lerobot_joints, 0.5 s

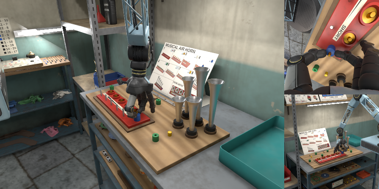R joints 8 54 22 112 -41 31 16, 604 91 63, -13 -4 -99, 87 48 -14, 21, tips 0 -27 158, 30 96 176, 0 18 159, -30 96 176. Torso joints 709. Base. Camera 211 -593 523, 48 77 -42, 84 -54 -4
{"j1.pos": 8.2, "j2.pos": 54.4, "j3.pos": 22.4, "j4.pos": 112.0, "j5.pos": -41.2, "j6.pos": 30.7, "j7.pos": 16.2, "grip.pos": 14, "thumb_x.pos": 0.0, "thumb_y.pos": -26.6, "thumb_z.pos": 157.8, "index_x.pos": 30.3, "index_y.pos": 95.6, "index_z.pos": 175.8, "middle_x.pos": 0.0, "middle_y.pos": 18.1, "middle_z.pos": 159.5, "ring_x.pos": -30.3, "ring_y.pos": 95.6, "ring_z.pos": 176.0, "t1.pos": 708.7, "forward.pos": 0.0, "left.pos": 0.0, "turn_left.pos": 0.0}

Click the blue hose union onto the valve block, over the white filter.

{"j1.pos": 8.5, "j2.pos": 53.6, "j3.pos": 22.6, "j4.pos": 112.5, "j5.pos": -40.9, "j6.pos": 30.7, "j7.pos": 15.9, "grip.pos": 3, "thumb_x.pos": 0.0, "thumb_y.pos": -10.1, "thumb_z.pos": 150.5, "index_x.pos": 30.3, "index_y.pos": 95.8, "index_z.pos": 175.6, "middle_x.pos": 0.0, "middle_y.pos": -5.6, "middle_z.pos": 145.6, "ring_x.pos": -30.3, "ring_y.pos": 96.3, "ring_z.pos": 175.1, "t1.pos": 708.5, "forward.pos": 0.1, "left.pos": 0.0, "turn_left.pos": 0.0}
